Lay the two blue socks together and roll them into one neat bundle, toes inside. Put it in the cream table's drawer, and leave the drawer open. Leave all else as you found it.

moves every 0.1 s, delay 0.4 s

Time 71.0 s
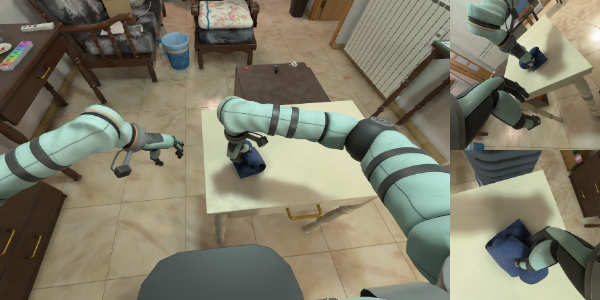C556 R521628335562572530434569469011t512528605i519550605m504552605e576575309 L463613322500600500415500447040t512487605i518434606m503434605e383577270 E494549

R501497499t500485497m500511498
R496495496t500497499i500511497m500505499
R490492494i500509496m500503499
R490488494498500503500i500507497
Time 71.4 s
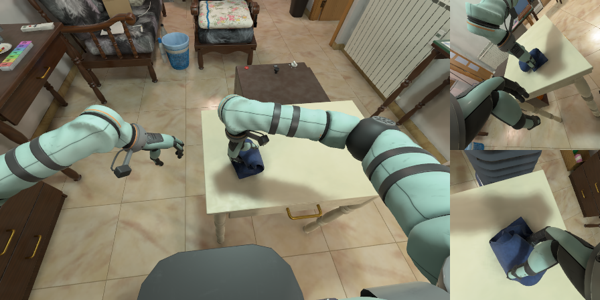C556 R521627335562572530434569470072t513496605i518579607m504581606e577574309 L463613322500600500415500447040t512487605i518434606m503434605e383577270 E494549

R494485495496500509500m500499500
R502482498491500518500i500498501
R510480502487500526500i500495502
R515485505486500530500
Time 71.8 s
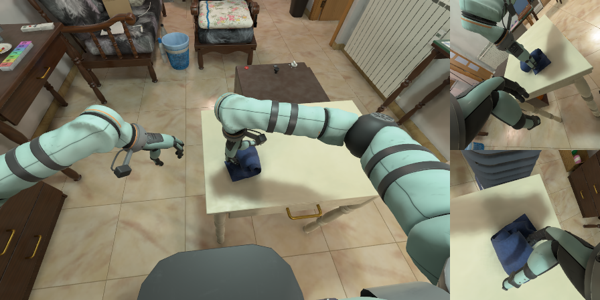C556 R519625334562573529434568469081t513493604i518588604m504586605e575573310 L463614322500600500415500447040t512487605i518434606m503434605e383577270 E494549

R516492506485500531500e529523476
R516500506484500531500
R515507505485500532500
R515511505485500532500
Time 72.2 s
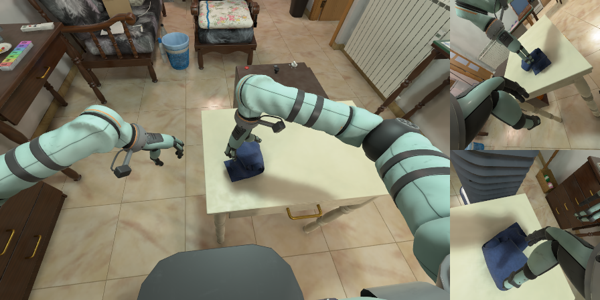C556 R519618334536592517417540461080t513494604i517587605m504585605e584574307 L463613322500600500415500447040t512487605i518434606m503434605e383577270 E494549

R514511505485500530500
R509507503491501519500
hold
R500499498500500501500
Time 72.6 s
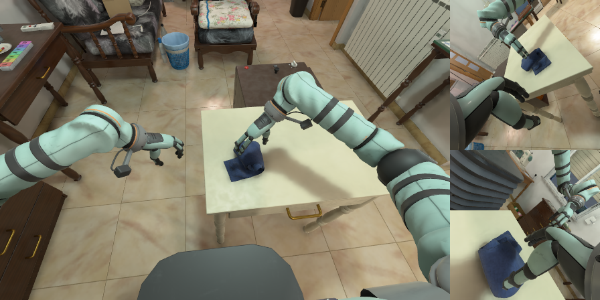C556 R524619336488599495410487457079t513494604i517586605m504585605e594584296 L463613322500600500415500447040t512487605i518434606m503434605e383577270 E494549

hold
hold
hold
hold
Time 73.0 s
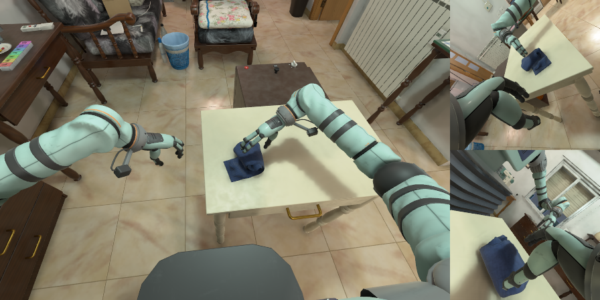C556 R527622337465593484416462461079t513494604i517586605m504585605e594590291 L463613322500600500415500447040t512487605i518434606m503434605e383577270 E494549

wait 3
R501508496500504499500t500506500i500494500m500495500
R501517494500508500500
R501519492500509501500i500495500m500495500
R502517493500509500500t500505500i500495500m500495500
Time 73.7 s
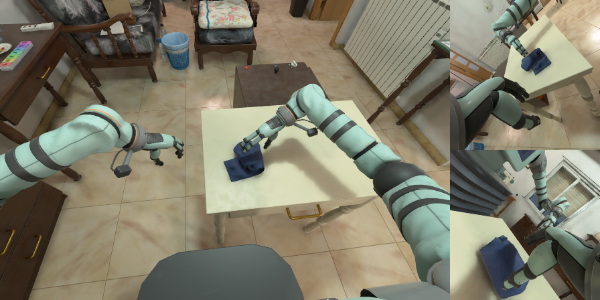C556 R527622336465592484416462461079t513494604i517586605m504585605e594590291 L463613322500600500415500447040t512487605i518434606m503434605e383577270 E494549

R501511495500506500500t500505500i500494500m500495500
R500504498t500506500m500495500
Rt500505500i500495500m500495500
R499500499t500505500i500494500m500495500
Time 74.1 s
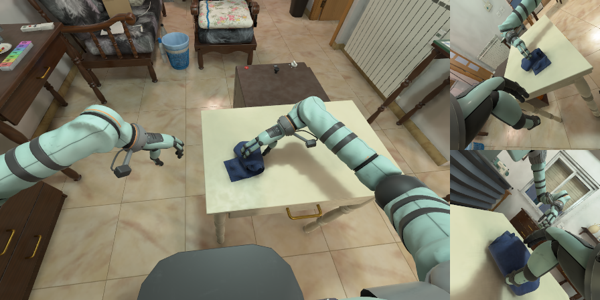C556 R527629334464592488412462470068t513499604i517580605m504580605e596595286 L463613322500600500415500447040t512487605i518434606m503434605e383577270 E494549

R499500499t500505500m500495500
R500501499t500505500i500495500m500495500
Rt500505500i500495500m500495500
R499501498t500505500i500495500m500495500
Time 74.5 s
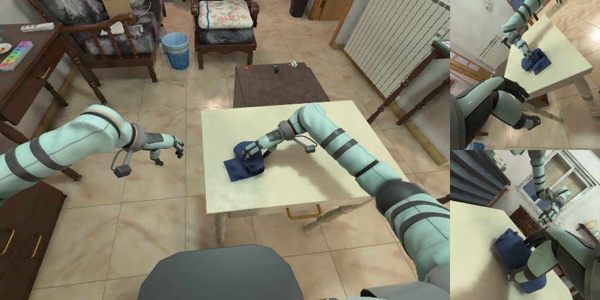C556 R527631334463592489411462474056t513505604i517573605m504574605e596597283 L463613322500600500415500447040t512487605i518434606m503434605e383577270 E494549

Rt500504500i500495500m500495500
Rt500504500i500495500m500495500
R499501499t500504500i501495500m500495500
Rt500504500i501495500m500495500
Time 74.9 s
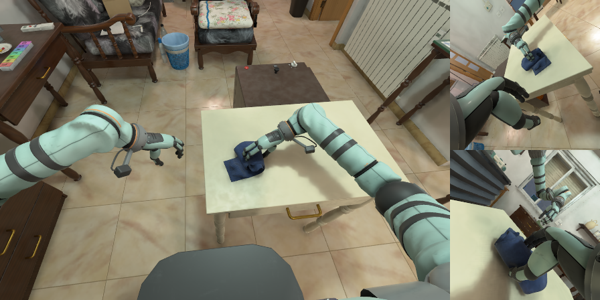C556 R527632334463592489411462474045t513510604i517568605m504568605e596597283 L463613322500600500415500447040t512487605i518434606m503434605e383577270 E494549

R500501499t500504500i500495500m500495500
R499501499t500504500i500495500m500495500
R499501499t500504500i500495500m500495500
R499502499t500504500i500494500m500495500
